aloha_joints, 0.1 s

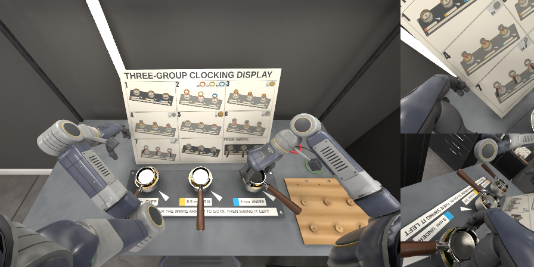R joints 69 53 -87 96 90 -93 -76, 354 -201 79, -9 -2 -100, -26 97 0, 60, tips 15 8 125, 24 82 126, 7 83 125, -10 43 56, -22 42 51. L joints -21 24 55 111 7 -99 -44, 453 299 120, 0 0 -100, -98 17 0, 81, tips 15 1 124, 24 -94 125, 6 -95 125, -10 -40 66, -22 -39 59. Torso joints 664. Base. Head 0 53. Camera 107 0 658, 60 0 -80, 0 -100 0
[-0.358, 0.421, 0.968, 1.944, 0.119, -1.725, -0.776, 0.84, 0.015, 0.001, 0.124, 0.024, -0.094, 0.125, 0.006, -0.095, 0.125, -0.010, -0.040, 0.066, -0.022, -0.039, 0.059, 1.196, 0.917, -1.520, 1.671, 1.575, -1.622, -1.325, 0.62, 0.015, 0.008, 0.125, 0.024, 0.082, 0.126, 0.007, 0.083, 0.125, -0.010, 0.043, 0.056, -0.022, 0.042, 0.051, 0.664, 0.000, 0.000, 0.000, 0.000, 0.925]

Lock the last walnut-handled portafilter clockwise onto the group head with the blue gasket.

[-0.358, 0.422, 0.967, 1.944, 0.118, -1.727, -0.776, 0.84, 0.016, 0.001, 0.124, 0.024, -0.094, 0.125, 0.006, -0.094, 0.125, -0.010, -0.040, 0.065, -0.021, -0.039, 0.059, 1.274, 0.887, -1.536, 1.721, 1.537, -1.565, -1.212, 0.47, 0.020, 0.054, 0.113, 0.022, 0.059, 0.121, 0.006, 0.060, 0.118, -0.010, 0.043, 0.056, -0.021, 0.041, 0.051, 0.663, 0.000, 0.000, 0.000, 0.000, 0.925]
